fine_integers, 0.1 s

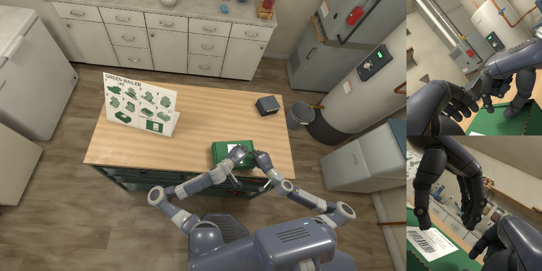R 482 -80 982, 63 34 -70, 62 33 72, 7, tips 16 31 125, 15 62 126, 7 44 74, -10 40 66, -21 39 59. L 467 -18 1011, 36 -39 -85, -58 62 -53, 51, tips 15 -14 125, 21 -79 126, 4 -79 125, -12 -80 122, -27 -82 109. Base. Camera 108 287 1972, 45 -9 -89, -3 -100 9
48227,-8045,98208,13291,22104,9351,724,1637,3070,12484,1523,6223,12572,661,4365,7365,-981,4003,6572,-2089,3926,5948,46691,-1819,101084,-10439,26403,-7581,5075,1513,-1350,12469,2105,-7926,12552,410,-7925,12531,-1246,-8006,12196,-2721,-8206,10935,0,0,0

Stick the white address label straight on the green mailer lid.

47908,-10350,100212,13272,22160,9184,3812,1330,7,12549,1590,6153,12591,655,4408,7324,-987,3993,6565,-2132,3927,5888,46591,352,103700,-10432,26410,-7576,5052,1523,-1338,12467,2104,-7974,12527,409,-7898,12555,-1247,-7992,12194,-2720,-8193,10936,4,-5,-4
